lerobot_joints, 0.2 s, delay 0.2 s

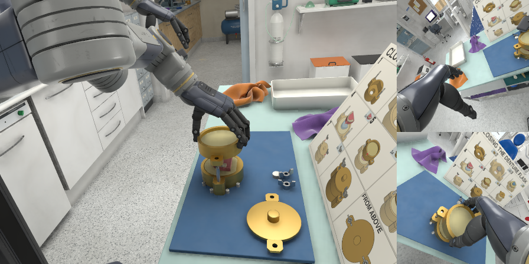R joints 33 103 -103 105 62 -81 103, 510 -146 112, 0 -2 -100, 91 -42 1, 92, tips 18 -6 124, 26 101 124, 3 102 127, -15 95 122, -29 107 101. L joints -44 82 49 112 -58 -116 -56, 460 181 262, 0 0 -100, -98 17 0, 96, tips 15 12 123, 21 -106 124, 4 -106 125, -13 -107 122, -28 -104 102. Torso joints 580. Base. Camera 365 -688 433, 16 87 -47, 97 -24 -11
{"right_j1.pos": 32.9, "right_j2.pos": 103.3, "right_j3.pos": -102.8, "right_j4.pos": 105.2, "right_j5.pos": 61.9, "right_j6.pos": -81.0, "right_j7.pos": 102.6, "right_grip.pos": 96, "right_thumb_x.pos": 17.7, "right_thumb_y.pos": -5.6, "right_thumb_z.pos": 123.8, "right_index_x.pos": 26.4, "right_index_y.pos": 101.2, "right_index_z.pos": 124.4, "right_middle_x.pos": 3.3, "right_middle_y.pos": 102.2, "right_middle_z.pos": 126.6, "right_ring_x.pos": -15.4, "right_ring_y.pos": 94.7, "right_ring_z.pos": 122.4, "right_little_x.pos": -28.6, "right_little_y.pos": 106.8, "right_little_z.pos": 100.7, "left_j1.pos": -43.8, "left_j2.pos": 82.4, "left_j3.pos": 49.4, "left_j4.pos": 112.4, "left_j5.pos": -58.1, "left_j6.pos": -115.6, "left_j7.pos": -55.9, "left_grip.pos": 100, "left_thumb_x.pos": 15.1, "left_thumb_y.pos": 12.0, "left_thumb_z.pos": 123.1, "left_index_x.pos": 21.1, "left_index_y.pos": -105.7, "left_index_z.pos": 124.2, "left_middle_x.pos": 4.0, "left_middle_y.pos": -106.2, "left_middle_z.pos": 125.3, "left_ring_x.pos": -12.6, "left_ring_y.pos": -106.9, "left_ring_z.pos": 121.5, "left_little_x.pos": -28.1, "left_little_y.pos": -104.4, "left_little_z.pos": 102.2, "t1.pos": 580.3, "forward.pos": 0.0, "left.pos": 0.0, "turn_left.pos": 0.0}

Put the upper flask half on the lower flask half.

{"right_j1.pos": 32.9, "right_j2.pos": 102.9, "right_j3.pos": -103.0, "right_j4.pos": 105.2, "right_j5.pos": 61.5, "right_j6.pos": -80.9, "right_j7.pos": 102.6, "right_grip.pos": 81, "right_thumb_x.pos": 13.7, "right_thumb_y.pos": 8.7, "right_thumb_z.pos": 123.4, "right_index_x.pos": 24.3, "right_index_y.pos": 87.6, "right_index_z.pos": 126.7, "right_middle_x.pos": 3.2, "right_middle_y.pos": 93.0, "right_middle_z.pos": 127.4, "right_ring_x.pos": -12.3, "right_ring_y.pos": 82.6, "right_ring_z.pos": 122.6, "right_little_x.pos": -27.7, "right_little_y.pos": 106.9, "right_little_z.pos": 100.6, "left_j1.pos": -43.8, "left_j2.pos": 82.4, "left_j3.pos": 49.4, "left_j4.pos": 112.5, "left_j5.pos": -58.1, "left_j6.pos": -115.6, "left_j7.pos": -56.0, "left_grip.pos": 100, "left_thumb_x.pos": 15.0, "left_thumb_y.pos": 12.0, "left_thumb_z.pos": 123.1, "left_index_x.pos": 21.1, "left_index_y.pos": -105.7, "left_index_z.pos": 124.2, "left_middle_x.pos": 4.0, "left_middle_y.pos": -106.2, "left_middle_z.pos": 125.3, "left_ring_x.pos": -12.6, "left_ring_y.pos": -106.9, "left_ring_z.pos": 121.5, "left_little_x.pos": -28.2, "left_little_y.pos": -104.4, "left_little_z.pos": 102.2, "t1.pos": 580.5, "forward.pos": 0.1, "left.pos": 0.0, "turn_left.pos": 0.0}
